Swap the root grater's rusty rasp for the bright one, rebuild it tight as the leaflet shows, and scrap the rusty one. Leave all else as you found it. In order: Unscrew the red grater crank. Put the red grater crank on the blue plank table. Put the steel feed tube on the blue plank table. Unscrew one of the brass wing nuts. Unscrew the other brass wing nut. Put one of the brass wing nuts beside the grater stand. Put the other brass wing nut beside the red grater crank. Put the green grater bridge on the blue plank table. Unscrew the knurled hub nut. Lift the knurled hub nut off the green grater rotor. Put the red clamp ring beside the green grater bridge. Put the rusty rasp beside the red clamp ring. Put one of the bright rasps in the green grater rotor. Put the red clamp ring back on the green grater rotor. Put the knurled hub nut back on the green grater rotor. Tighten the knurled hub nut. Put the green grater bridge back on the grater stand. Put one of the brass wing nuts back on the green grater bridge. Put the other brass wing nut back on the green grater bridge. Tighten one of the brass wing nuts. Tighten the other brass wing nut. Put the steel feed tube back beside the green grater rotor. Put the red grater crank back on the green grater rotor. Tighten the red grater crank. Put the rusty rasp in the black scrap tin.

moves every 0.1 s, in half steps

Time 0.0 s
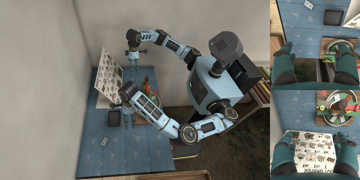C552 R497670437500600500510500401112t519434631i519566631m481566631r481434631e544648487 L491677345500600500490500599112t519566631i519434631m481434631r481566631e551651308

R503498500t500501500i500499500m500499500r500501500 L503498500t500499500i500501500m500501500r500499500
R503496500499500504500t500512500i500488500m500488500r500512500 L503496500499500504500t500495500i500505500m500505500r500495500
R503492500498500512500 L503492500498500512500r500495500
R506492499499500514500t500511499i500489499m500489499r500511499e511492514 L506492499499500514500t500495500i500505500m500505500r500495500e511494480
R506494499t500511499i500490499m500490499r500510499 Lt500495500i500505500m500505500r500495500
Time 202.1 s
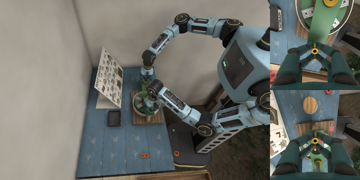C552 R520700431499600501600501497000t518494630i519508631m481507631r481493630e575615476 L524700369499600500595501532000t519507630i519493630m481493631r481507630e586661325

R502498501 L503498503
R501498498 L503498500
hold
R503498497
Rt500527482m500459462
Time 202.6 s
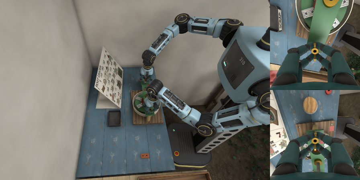C552 R520700431499600501600501497000t518494630i519508631m481507631r481493630e575616475 L524700369499600500595501532000t519507630i519493630m481493631r481507630e586661325

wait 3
R503500500 L504500501
hold
R503502500 L504504501
R503504500 L504506501
R503508500 L504510501
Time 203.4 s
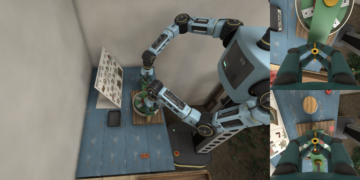C552 R520701431499600501600501497000t518494630i519508631m481507631r481493630e575616475 L524701369499600500595501532000t519507630i519493630m481493631r481507630e586661325

R503510500 L504510501
L504508501
hold
R504498498
R504498498500500500500
hold
R504498498500506500500 L504500501500506500500
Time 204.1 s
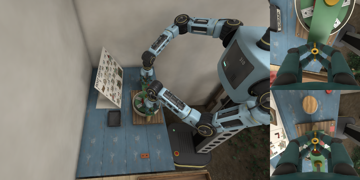C552 R520702431500600501600500497000t518494630i519508631m481507630r481493630e575617475 L524702369499600500595501532000t519507630i519493630m481493631r481507630e586661325

R504498498500532500500 L504500501500532500500
R504498498500566500500 L504500501500566500500
R504498498502598501500e498502496 L503500500500598500500
R504498498502618501500 L504500501500618500500
R504498498502628501500 L504500501501628498500
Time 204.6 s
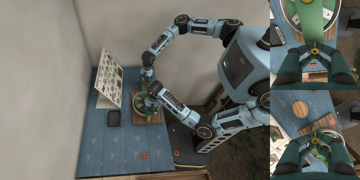C552 R520702431500600501587501450000t518494630i519508631m481507630r481493630e575617475 L524702369499600500598501483000t518507630i519493630m481493631r481507630e583659320

R504498498500630500500 L503498500501630498500
R504498498500624500500e498504496 L503498500501624498500
R504498498500610500500t500521488i500466476m500466474r500533475 L503498500500610500500t500480489i500534475m500534474r500467476
R504498498500574500500t500508497i500487494m500487494r500513494 L503498500500574500500t500493497i500513494m500513494r500487494
R504498498500538500500t500499500i500501500m500501500r500499500 Lt500501500i500499500m500499500r500501500
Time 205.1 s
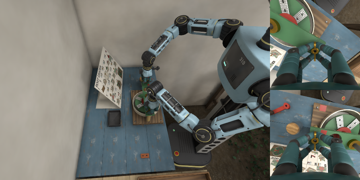C552 R520702431500600501520501402000t518493631i519508631m481507631r481492630e576618475 L524702368499600500552500414000t518507630i519492631m481493631r481508631e578656314

Rt500497500i500503500m500503500r500497500 Lt500503500i500497500m500497500r500503500
R504500498t500496500i500505500m500505500r500496500 Lt500504500i500495500m500495500r500504500
Rt500491500i500510500m500510500r500491500 Lt500509500i500491500m500490500r500508500
Rt500491500i500508500r500491500 L503500500m500492500r500509499
Rt500494500i500505500m500506500r500495500 Lt500505500i500495500r500505500
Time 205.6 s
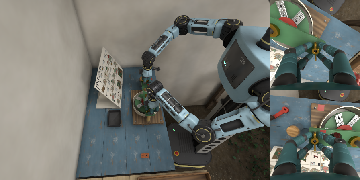C552 R520702431500600501515501401017t518483631i519517631m481516631r481484631e576618475 L524702369500600500547500412016t518517631i519484631m481484631r481516631e578655314

Rt500499500m500502500
hold
R501496498t500494500i500506500m500506500r500494500 L503496500t500506500i500493500m500493500r500506500
R501484498t500485500i500515500m500515500r500485500 L503484500t500515500i500485500m500485500r500515500
R503472500 L501472498
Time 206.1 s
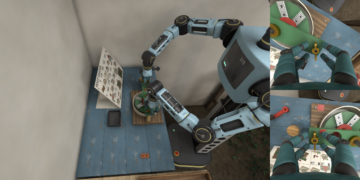C552 R520701431500600501515501401038t518472631i519527631m481527631r481473631e576618475 L524701369500600500548500412038t518528631i519474631m481474631r481527631e578655314

R503462500 L501462498
R502460501500500503500r500496500 L504462495499502502500t500503500
R497470513499498514500 L503470484494514513500
R493480528496496527500 L501482470488528524500
R490488541494494539500 L502490460485538534500
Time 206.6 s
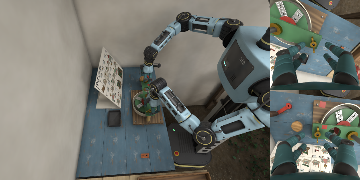C552 R519695434490599499516501401050t518467631i519533631m481533631r481467631e579615480 L524695366491600497539501408049t518533631i519467631m481467631r481533631e577654311

R490490544491492542500 L501492454484544541500
R490490544491492542500 L504492451487544544500
R489492542491492542500 L502492450490544544500
R486492543491492542500 L502494450493544543500
R488494540490492541500e553496536 L501496454496540540500
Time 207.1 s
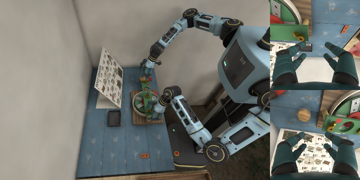C552 R515693443460591492522501402050t518467631i519533631m481533631r481467631e591614491 L523693356458591498506500400049t518533631i519467631m481467631r481533631e583654293

R491502526493494528500 L503506471498528527500
R498516512496498515500 L503516487
R503528497 L500528503
R503532490 L495532506
R508522491 L493524505
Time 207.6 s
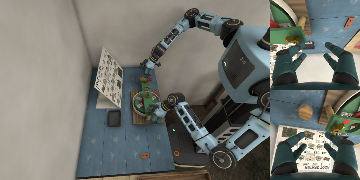C552 R514697445452587489523500403050t518467631i519533631m481533631r481467631e595615493 L522697354450587501497500400049t518533631i519467631m481467631r481533631e588654287

R515512494 L491512498
R523502493 L481502495
R531498487 L470498496
R533498473 L459498506
R532500461 L458498517
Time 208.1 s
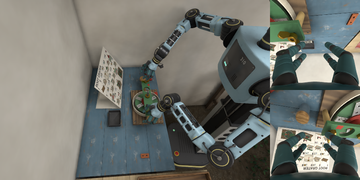C552 R519698442451587489523500403050t518467631i519533631m481533631r481467631e597616494 L516698354450587501497500400049t518533631i519467631m481467631r481533631e586653289

R522500454 L466498529
R512500450 L481498539
R495500452 L499498543i500498500
R480500458i500504500 L511500543i500497500
R466498469i500505501 L526500537i500496501
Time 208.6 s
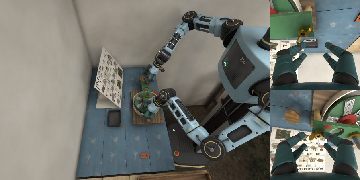C552 R519699432452587489523500403048t518467631i519531631m481533631r481467631e593619491 L514698363450587502497500400047t518533631i519470631m481467631r481533631e582654296

R457498483i500505501 L537500530i500495501
R458498497i500504501 L543500517i500495501
R464498509i500503500 L542500506
R476498514 L534500497i500496500
R487498513 L525500495
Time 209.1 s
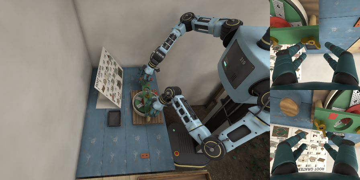C552 R511699433452587489523500403053t518467631i519537631m481533631r481467631e588619487 L521698366450587502497500400052t518533631i519465631m481467631r481533631e584656297

R495498509i500499500 Li500499500
Ri500497500
Li500501500
R501498498i500495500 Li500502500
Li500503499
